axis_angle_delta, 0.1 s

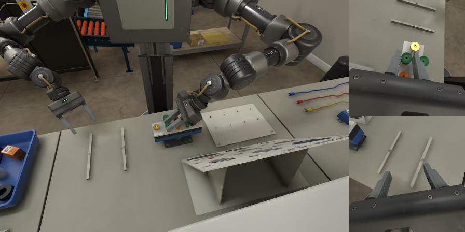R 470 -250 915, 53 55 -65, 71 -71 -1, 72. L 500 80 947, 17 -71 -68, -97 -23 0, 26. Camera 867 92 1429, -64 2 -76, 2 100 0

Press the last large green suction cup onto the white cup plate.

right position: 0.0 0.0 0.0
left position: 0.0 0.0 1.5
